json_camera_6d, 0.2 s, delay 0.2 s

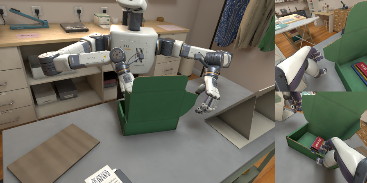R -5 43 846, 19 81 55, 32 48 -82, 22, tips 15 28 124, 21 65 126, 4 66 125, -13 66 122, -27 68 109. L 245 63 758, -53 78 33, -25 -52 82, 35, tips 15 -22 124, 21 -72 125, 4 -72 125, -13 -72 122, -28 -74 109. Base. Camera 562, 10 -84 -54
{"right": {"position": [-0.005, 0.043, 0.846], "rotation": [0.929, -0.331, 0.164, 0.316, 0.482, -0.817], "gripper": 0.022, "thumb": [0.015, 0.028, 0.124], "index": [0.021, 0.065, 0.126], "middle": [0.004, 0.066, 0.125], "ring": [-0.013, 0.066, 0.122], "little": [-0.027, 0.068, 0.109]}, "left": {"position": [0.245, 0.063, 0.758], "rotation": [-0.808, -0.355, -0.471, -0.250, -0.517, 0.819], "gripper": 0.035, "thumb": [0.015, -0.022, 0.124], "index": [0.021, -0.072, 0.125], "middle": [0.004, -0.072, 0.125], "ring": [-0.013, -0.072, 0.122], "little": [-0.028, -0.074, 0.109]}, "base": [0.000, 0.000, 0.000]}

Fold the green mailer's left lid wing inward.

{"right": {"position": [-0.006, 0.052, 0.852], "rotation": [0.929, -0.331, 0.164, 0.316, 0.481, -0.818], "gripper": 0.007, "thumb": [0.015, 0.036, 0.124], "index": [0.021, 0.054, 0.126], "middle": [0.004, 0.056, 0.126], "ring": [-0.013, 0.058, 0.122], "little": [-0.027, 0.059, 0.109]}, "left": {"position": [0.222, 0.065, 0.752], "rotation": [-0.808, -0.355, -0.470, -0.249, -0.516, 0.819], "gripper": 0.035, "thumb": [0.015, -0.022, 0.125], "index": [0.021, -0.072, 0.125], "middle": [0.004, -0.071, 0.125], "ring": [-0.012, -0.072, 0.122], "little": [-0.028, -0.074, 0.109]}, "base": [0.000, 0.000, 0.000]}
